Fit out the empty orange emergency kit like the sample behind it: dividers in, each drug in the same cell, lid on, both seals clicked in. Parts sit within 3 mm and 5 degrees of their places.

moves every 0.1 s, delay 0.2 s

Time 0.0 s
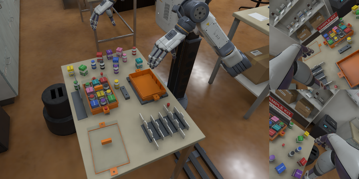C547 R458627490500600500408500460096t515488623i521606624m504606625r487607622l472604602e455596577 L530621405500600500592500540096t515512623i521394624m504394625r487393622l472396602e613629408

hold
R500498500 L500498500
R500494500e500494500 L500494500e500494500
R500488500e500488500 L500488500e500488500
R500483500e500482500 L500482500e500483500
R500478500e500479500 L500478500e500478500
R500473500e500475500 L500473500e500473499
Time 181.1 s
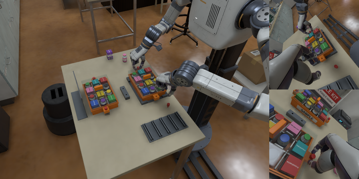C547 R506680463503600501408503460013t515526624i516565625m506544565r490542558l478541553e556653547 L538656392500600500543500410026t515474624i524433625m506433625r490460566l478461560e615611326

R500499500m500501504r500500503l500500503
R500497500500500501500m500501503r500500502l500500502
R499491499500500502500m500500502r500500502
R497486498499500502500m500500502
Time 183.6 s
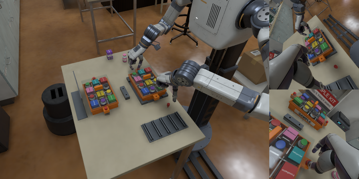C547 R502677461501600500408501460015t514525625i515567625m507544574r490541566l479539560e553653545 L539656392500600500543500410071t515512623i517396624m506457577r490460566l478461560e615611326

Lm500500499
R498506500 Lt500497501i500501501
R498504500t504510498 L499502500500499500500t500488501i500512501
R498501500t504511498 L500505501500498500500t500489501
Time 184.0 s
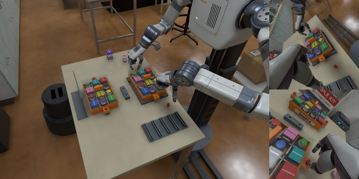C547 R502677461501600500408501460015t515526625i515567625m507544574r490541566l479539560e553653545 L539656392500600500543500410071t515512623i515396624m506456575r490460566l478461560e615611326

R498498499 L501508502500495500500t500487500i500514500
R498494499 L502512503500492500500t500489500i500512500
R498490499t502510498 L504514503500489500500t500488500i500513500
R499487499t501507498 L504514503500487500500t500487500i500513500
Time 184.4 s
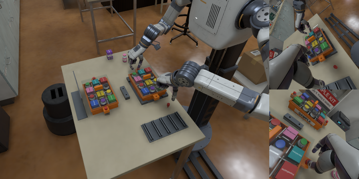C547 R502676461501600500408501460012t517529624i515567625m507544574r490541566l479539560e553653545 L539659393500600500549500413047t515496624i515413625m506456575r490460566l478461560e616612326

R496483502t498495501 L504514503500487500500t500488500i500511500
R489475506t497492501e482494500 L504514504500487500500t500490500i500505500e508502501
R479470512 L504514504500486500500t500501500
R471467516t499496501 L503514504500486500500t500497499i500506499m500500498r500500499l501500499
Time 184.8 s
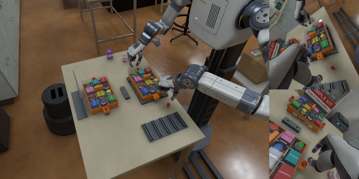C547 R500669462500600500408500460009t516531624i515567625m507544574r490541566l479539560e549653544 L541665394500600500564500423025t515482624i515427625m506457574r490460566l478461560e620613326

R467469518 L503514504500487500500t500498500i499501500m500500499r500500501l501500500
R467473517 L503514504500487500500t500495500i500503500r500500499
R473485515 L504514503500487500500t500501500i500499500m500500501r500500501
R481498511 L504514503500487501500t500496499i500504499r500500499
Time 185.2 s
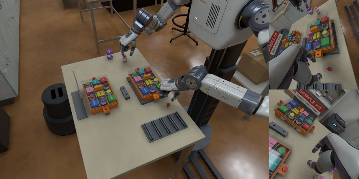C547 R488657469500600500408500460013t515527624i515567625m507544574r490541566l479539560e539647546 L542670396500600500578500437022t515479624i515428625m506457573r490460566l479461559e623617328

R490504506 L504514503500487501500t500500501i500499500r500500501
R496503502 L504514503500486500500t500499500
L504514503499488500500
L503515503499490500500
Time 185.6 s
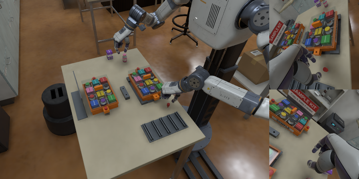C547 R482656472500600500408500460013t515527625i515567625m507544574r490541566l479539560e537646548 L544676397500600500588500453021t515478625i515429625m506457574r490460566l479461560e627621331

L502514503500493500500
L502512501500496500500
L501508501
hold
